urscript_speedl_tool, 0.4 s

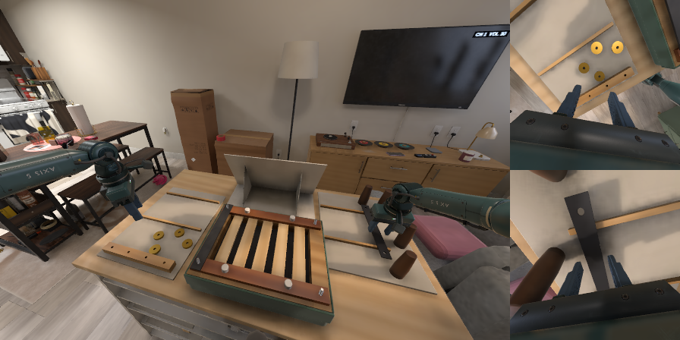R 477 536 441, 4 99 15, -97 0 26, 46. L -376 392 399, 8 100 5, 50 0 -87, 50. Base. Camera 583, 0 52 86, 100 0 0

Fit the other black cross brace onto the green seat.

speedl(in_tool([0.009, -0.001, 0.046, 0.00, 0.00, 0.00]), a=5) # right
rq_move(148) # right
speedl(in_tool([0.000, 0.000, 0.000, 0.00, 0.00, 0.00]), a=5) # left
rq_move(139) # left
set_base([0.000, 0.000, 0.000])
